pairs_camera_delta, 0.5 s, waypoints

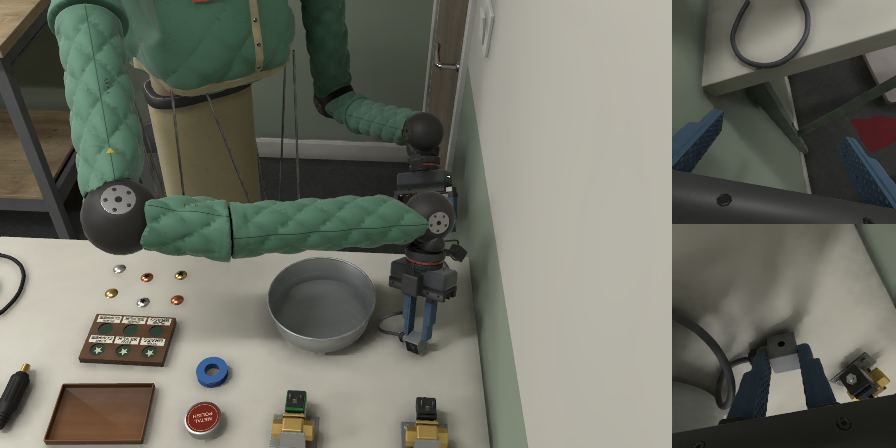R 146 189 1187, -6 97 25, 78 20 -60, 27. L 193 8 1435, 1 100 -7, -85 5 53, 110. Camera 989, 0 -73 -69

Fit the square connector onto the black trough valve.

R: position x=-3 y=-47 z=-58 rotation rx=+4.5 ry=+7.2 rz=-3.0 grip=-27 | L: position x=+0 y=+0 z=+0
